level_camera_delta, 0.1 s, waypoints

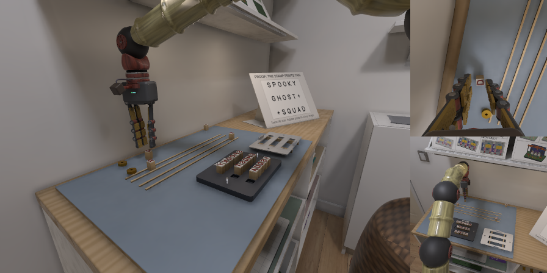R -191 191 565, 1 100 0, 94 -1 -35, 28. Camera 261, -1 31 95, 100 3 0

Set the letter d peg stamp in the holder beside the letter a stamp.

R500510500500500500500
